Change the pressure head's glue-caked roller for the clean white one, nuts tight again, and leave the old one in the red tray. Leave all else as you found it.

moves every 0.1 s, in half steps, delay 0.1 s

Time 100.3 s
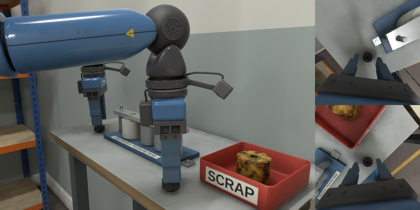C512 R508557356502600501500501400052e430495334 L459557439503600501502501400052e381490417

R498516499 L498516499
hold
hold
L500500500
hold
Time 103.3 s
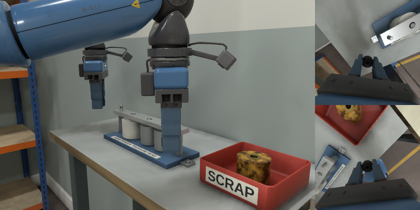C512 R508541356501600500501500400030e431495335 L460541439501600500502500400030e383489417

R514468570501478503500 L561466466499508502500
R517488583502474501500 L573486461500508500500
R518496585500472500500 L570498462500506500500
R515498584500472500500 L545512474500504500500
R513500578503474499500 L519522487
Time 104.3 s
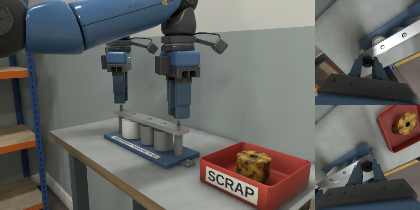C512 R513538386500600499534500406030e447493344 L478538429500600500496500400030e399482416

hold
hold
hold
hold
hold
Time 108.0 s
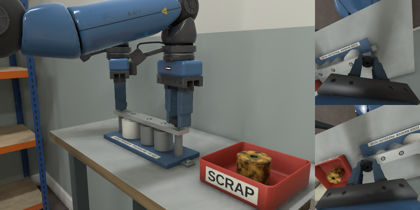C512 R513542386500600500456500590030e446493344 L477542429501600500495500600030e398483416

R501504498500604500500 L497504501502604501500
R501504498500604500500 L497504501502604501500
R501504498500604500500 L499504502502604501500
R500504500500604500500 L499504502502604501500
R500504500500604500500 L499504502502604501500
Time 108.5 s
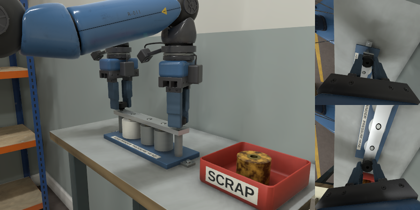C512 R513542386500600500551500586030e446493344 L477542429500600500580500560030e398482416

R500504500500604500500 L499504502502606501500
R500504500500604500500 L499504502500604500500
R500504500500604500500 L500504500500604500500
R500504500500606500500 L500504500500604500500
R500504500500606500500 L498504499500604500500
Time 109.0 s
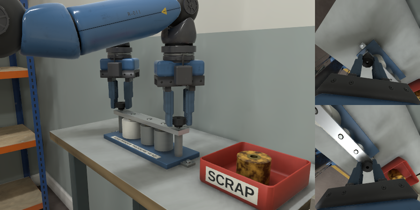C512 R513542386500600500600500496030e446493344 L478542429500600500591500458030e399482416

R500504500500600500500 L498504499500602500500
R500504500500582500500 L498504499500584500500
R498504499500560500500 L498504499500560500500
R498504499500532500500 L498504499500532500500
R498504499500512500500
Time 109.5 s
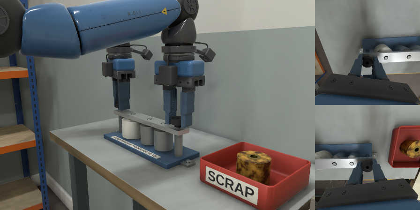C512 R513542386500600500573500432030e446493344 L478542429500600500541500409030e399482416

hold
hold
R500502500500496500512 L496502500500498500512
R500500500500492500500 L496500500500492500500
R500500500500480500500 L494498499500480500500
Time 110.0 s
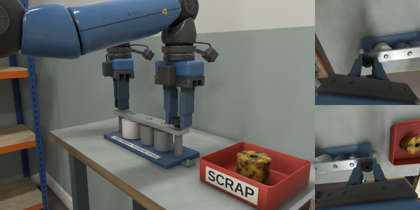C512 R513542386500600500571500429031e446493344 L478542429500600500538500407030e399482416

R498500499500462500500 L494498499500464500500
R498498499500434500500 L496498498500434500500
R498498499500410500500 L498498499500410500500
R500498500500400500500 L500500500500400500500
R500500500500398500500 L500500500500398500500
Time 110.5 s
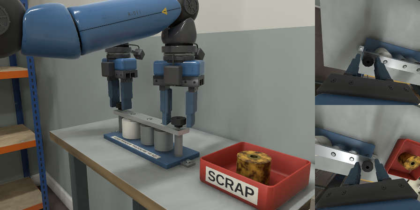C512 R513542386500600500595500470042e446493344 L477542429500600500576500435042e398483416

R500500500500398500500 L500500500500396500500
R500500500500396500500 L500500500500396500500
R500500500500396500500 L500500500500398500500
R500500500500398500500 L500500500500398500500
R498500499500398500500 L500500500500396500500
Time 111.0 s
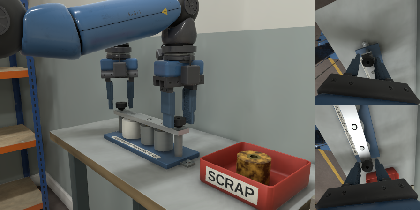C512 R514542386500600500578500563042e446493344 L477542429500600500596500528042e398483416

R500500500500398500500 L500500500500396500500
R500500500500396500500 L500500500500398500500
R500500500500396500500 L500500500500398500500
R498500499500398500500 L500498500500396500500
R498498499500398500500 L500498500500398500500
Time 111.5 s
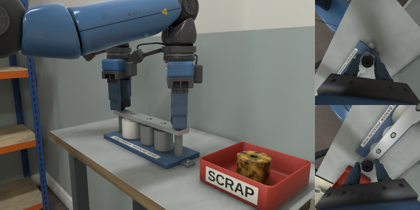C512 R514542386500600500481500598042e446493344 L477542429500600500521500598042e398482416

R500498500500398500500 L498500499500398500500
R500500500500398500500 L498500499500396500500
R500500500500396500500 L500500500500398500500
R500500500500396500500 L500500500500398500500
R500500500498398499500 L500500500500396500500
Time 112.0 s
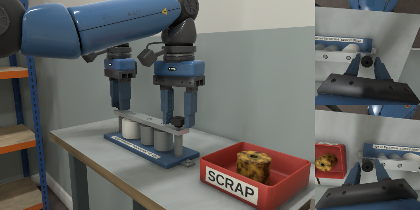C512 R513542386500600500408500539042e446493344 L477542429500600500431500572042e398482416

R500500500498398499500 L500498500500396500500
R500500500500396500500 L500498500500398500500
R500498500500396500500 L500500500501398498500
R498498499500398500500 L500500500501396498500
R498500499500398500500 L498500499500398500500
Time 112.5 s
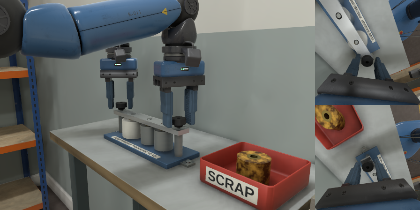C512 R514542386500600500411500454042e446493344 L477542429500600500400500492042e398482416

R500500500500398500500 L498500499498398499500
R500500500500398500500 L500500500500398500500
R500500500500396500500 L500500500500396500500
R500500500500400500500 L501498498500400500500
R500498500500420500500 L500498500500420500500
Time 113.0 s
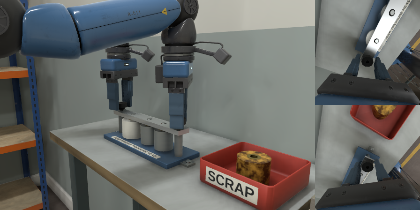C512 R513542386500600500498500400042e446493344 L477542429500600500460500408042e398482416

R500498500500442500500 L500500500500442500500
R500500500500468500500 L500500500500468500500
hold
hold
hold
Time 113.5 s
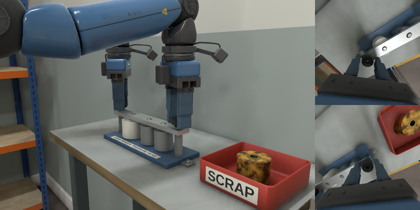C512 R514542386500600500535500406042e446493344 L477542429500600500496500400042e398482416

R498498499500502500460 L500500500500502500460
R499498497500504500460 L500500500500504500460
R501500498500508500460 L500498500500508500460
R500500500500516500500 L500498500500516500500
R500500500500536500463 L500500500500536500469
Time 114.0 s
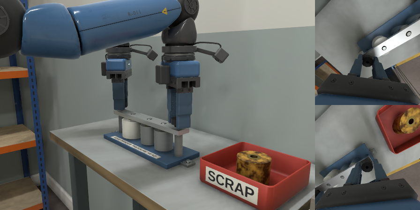C512 R514542386500600500530500405032e446493344 L477542429500600500491500400031e398482416

R500498500500558500500 L500500500500558500500
R500498500500582500500 L500500500500580500500
R500498500500598500500 L500500500500598500500
R500498500500606500500 L498500499500606500500
R500498500500608500500 L498500499500608500500
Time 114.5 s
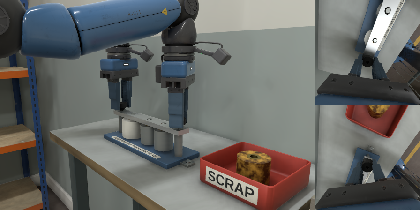C512 R513542386500600500461500408030e446493344 L477542429500600500428500430030e399482416

R500500500500608500500 L498500499500608500500
R500500500500608500500 L498500499500608500500
R500500500500608500500 L498500499500608500500
R500500500500608500500 L498500499500608500500
R500500500500608500500 L498500499500608500500
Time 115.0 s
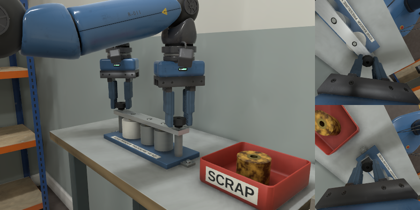C512 R513542386500600500401500486030e446493344 L478542429500600500403500525030e398482416

R500500500500608500500 L498500499500608500500
R500500500500608500500 L496500498500608500500
R500500500500608500500 L496500498500608500500
R501500498500608500500 L496500498499608502500
R501500498500608500500 L496500498499608502500
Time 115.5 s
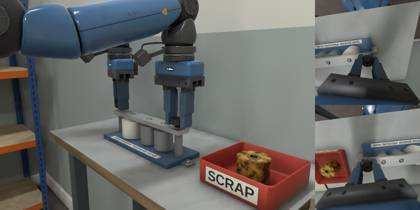C512 R513542386500600500437500578030e446493344 L478542429501600500472500596030e398482416

R501500498500608500500 L496500500500608500500
R501500498500608500500 L496500500500608500500
R501500498500608500500 L496500500502608501500
R501500498500608500500 L496500500502608501500
R501500498500608500500 L497500501502608501500
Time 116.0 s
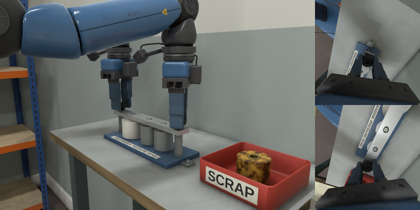C512 R513542386500600500534500594030e446493344 L478542429500600500568500574030e398482416

R501500498500608500500 L497500501502608501500
R501500498500608500500 L497500501500608500500
R501500498500608500500 L497500501500608500500
R501500498500608500500 L497500501502608501500
R501500498500608500500 L497500501500608500500
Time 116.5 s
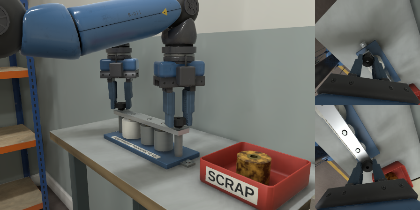C512 R513542386500600500598500520030e446493344 L477542429500600500598500480030e399482416

R501500498500608500500 L499500502500608500500
R501500498500606500500 L499500502501604498500
R501500498498586499500 L499500502501584498500
R501500498498562499500 L499500502500562500500
R501500498500532500500 L500500500500534500500
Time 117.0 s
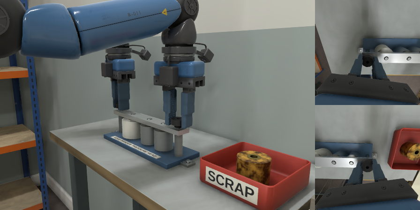C512 R513542386500600500576500435030e446493344 L477542429500600500545500411030e398482416

R501500498500510500500
hold
hold
R501500498500496500512 L500500500500496500512
R501500498500492500500 L500500500500492500500
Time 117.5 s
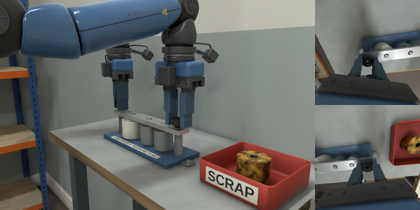C512 R513542386500600500570500428030e446493344 L477543429500600500537500407030e398482416

R501500498500480500500 L500500500500480500500
R500500500500462500500 L500500500500462500500
R498498499500434500500 L500498500500434500500
R498498499500410500500 L500498500500410500500
R500500500500400500500 L498500499500400500500
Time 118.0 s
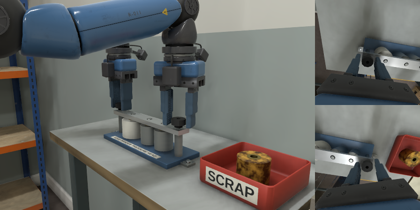C512 R514542386500600500592500461042e446493344 L477542429500600500570500429042e398482416

R500500500500396500500 L498500499500398500500
R500500500500396500500 L500500500500398500500
R500500500500398500500 L500500500500398500500
R500500500500398500500 L500498500500398500500
R500498500500398500500 L500498500500396500500
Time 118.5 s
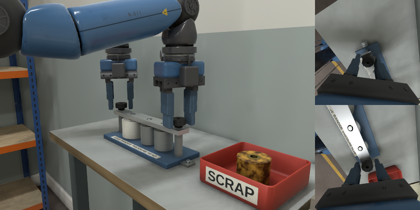C512 R514543386500600500584500554042e446493344 L477543429500600500598500518042e398483416

R498498499500398500500 L500500500500396500500
R498500499500396500500 L500500500500398500500
R500500500500396500500 L500500500500398500500
R500500500500398500500 L500500500500398500500
R500500500500398500500 L500500500499398502500
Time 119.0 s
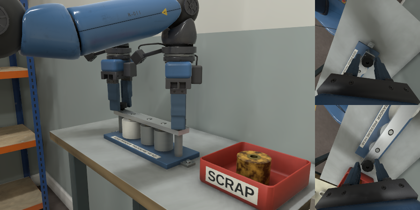C512 R514542386500600500501500600042e446493344 L477543429500600500540500592042e398483416

R500500500500398500500 L500498500500396500500
R500498500500396500500 L500498500500396500500
R500498500500396500500 L498500499500398500500
R498500499500398500500 L498500499500398500500
R498500499500398500500 L500500500500398500500
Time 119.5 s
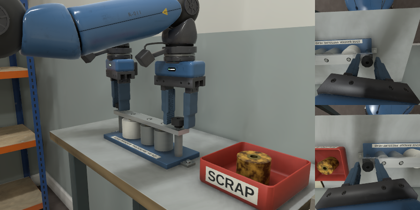C512 R514542386500600500413500548042e446493344 L477543429500600500438500578042e398482416

R500500500500398500500 L500498500500396500500
R500498500500398500500 L500498500500396500500
R500498500500396500500 L500500500500398500500
R500500500500396500500 L500500500500398500500
R500500500501398498500 L500500500501398498500
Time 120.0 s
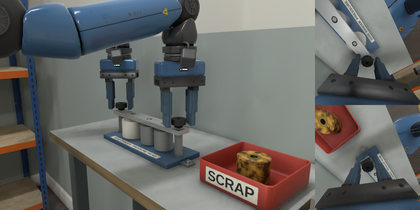C512 R514542386499600500411500454042e446493344 L477543429500600500400500492042e399482416

R500500500501398498500 L500498500501396498500
R498500499498396499500 L498498499500396500500
R500500500498396499500 L498500499500398500500
R500498500500398500500 L500500500500398500500
R500498500500402500500 L500500500500400500500
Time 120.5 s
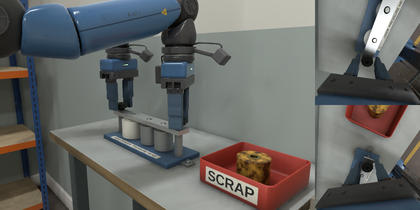C512 R514543386500600500479500402042e446493344 L477542429500600500443500418042e398482416

R500500500500418500500 L500500500500418500500
R498500499500442500500 L500500500500442500500
R498500499500470500500 L500498500500470500500
R500500500500490500500
hold
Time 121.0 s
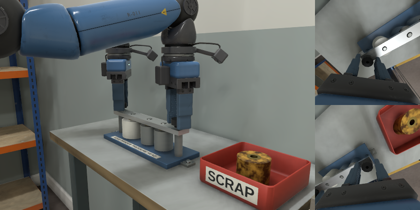C512 R513543386500600500534500406042e446493344 L477542429500600500495500400042e398482416

L500500500500500500500
hold
R500498500500500500460 L500500500500500500460
R500498500500502500460 L500500500500502500460
R500500500500504500460 L500500500500504500460
R498500499500508500463 L500500500500508500500
R498500499500516500500 L501498498500516500500
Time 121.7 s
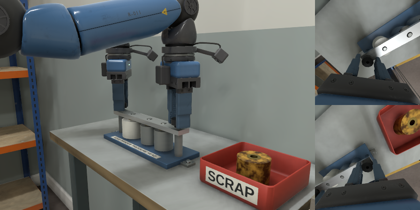C512 R514542386500600500533500406031e446493344 L477543429500600500494500400042e399482416

R498500499500536500500 L500498500501536498469
R498500499500558500500 L500498500501558498500
R498500499500580500500 L500498500500580500500
R498500499500598500500 L500498500500598500500
R500500500500606500500 L500498500500606500500
